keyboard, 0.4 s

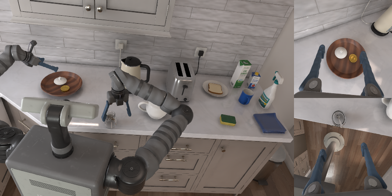R -49 896 850, -1 100 0, 93 0 37, 124. L -517 902 1249, 45 65 61, 80 0 -60, 124. Camera 1085, 8 66 75, 99 -12 0

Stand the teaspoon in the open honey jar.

esc
